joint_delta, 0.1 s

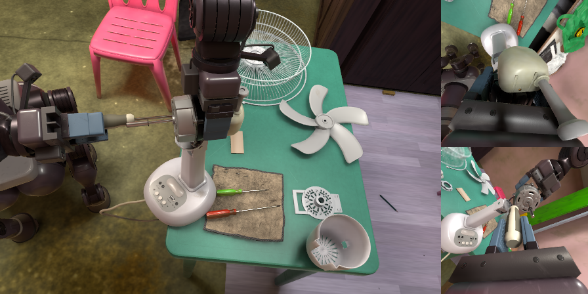R joints 80 7 -87 88 -42 -23 44, 467 338 1026, 22 98 -4, 32 -3 95, 25. L joints 64 102 -71 104 104 -59 93, 531 515 1053, 20 -12 -97, 96 -20 22, 74. Torso joints 247. Camera 788 368 1447, -42 30 -86, 43 90 10

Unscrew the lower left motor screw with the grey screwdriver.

R593494415494449428349475 L501500502500519498501491
